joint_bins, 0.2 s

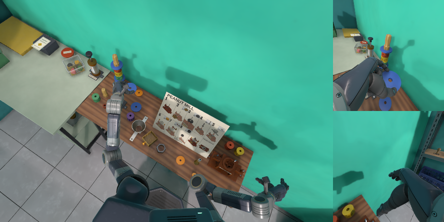R joints -34 60 55 128 -43 -89 8, 472 -338 263, 58 10 -81, 43 -88 19, 96, tips 15 -12 123, 21 106 124, 4 106 125, -13 107 122, -28 104 102. L joints 66 55 -26 90 29 -80 62, 538 561 259, 69 -22 -69, -31 -95 0, 36, tips 15 -13 125, 15 -82 126, 6 -45 63, -10 -42 56, -22 -42 51. Torso joints 529. Base. Camera 78 141 1245, 41 14 -90, 50 -86 9

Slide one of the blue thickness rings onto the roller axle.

128 128 128 128 128 128 128 255 128 128 128 128 128 128 128 128 128 128 128 128 128 128 128 135 146 139 108 142 125 111 56 128 128 128 128 128 128 128 128 128 128 128 128 128 128 128 128 128 128 128
